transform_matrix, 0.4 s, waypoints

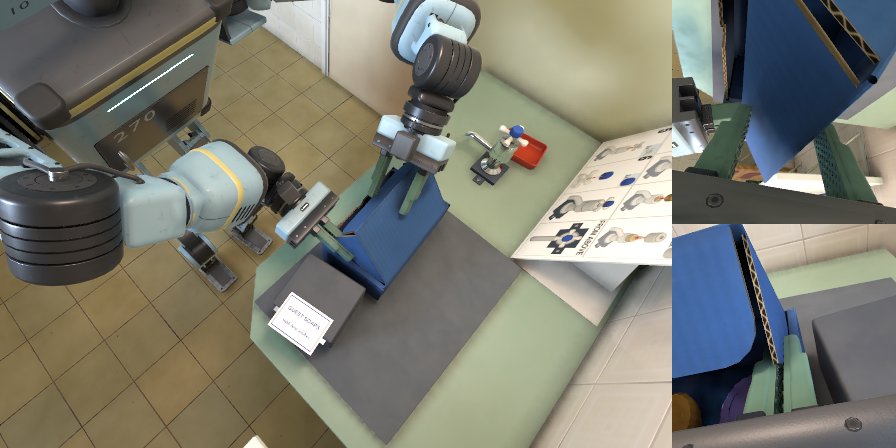R 579 19 104, 97 1 -25, 0 -100 -1, 3. L 584 117 168, 13 -60 -79, 99 3 14, 51. Base. Camera 686 -175 672, -25 35 -90, 78 63 3
right matrix: 0.245 0.003 0.969 0.579 -0.012 -1.000 0.006 0.019 0.969 -0.013 -0.245 0.104; gripper: 0.003
left matrix: 0.066 0.989 0.131 0.584 0.800 0.026 -0.600 0.117 -0.597 0.145 -0.789 0.168; gripper: 0.051
base: 0.000 0.000 0.000

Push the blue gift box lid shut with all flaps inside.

right matrix: 0.241 0.007 0.971 0.578 -0.016 -1.000 0.011 0.019 0.970 -0.018 -0.241 0.104; gripper: 0.005
left matrix: 0.068 0.988 0.137 0.586 0.799 0.028 -0.600 0.116 -0.597 0.150 -0.788 0.167; gripper: 0.039
